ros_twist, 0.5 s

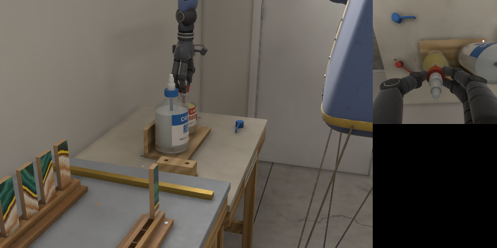R 707 -168 206, 3 0 -100, 2 100 0, 30, tips 0 -27 176, 15 25 178, -15 26 177. Base. Camera 75 1331 667, 36 -86 -36, -92 -38 0

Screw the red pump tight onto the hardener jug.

twist: {linear: {x: -0.002, y: 0.004, z: -0.001}, angular: {x: 0.01, y: -0.01, z: -1.74}}
gripper: {position: 0.016}
thumb: {thumb_x: 0.000, thumb_y: 0.000, thumb_z: 0.000}
index: {index_x: 0.000, index_y: 0.000, index_z: 0.000}
middle: {middle_x: 0.000, middle_y: 0.000, middle_z: 0.000}
cmd_vel: {linear: {x: 0.000, y: 0.000}, angular: {z: 0.000}}
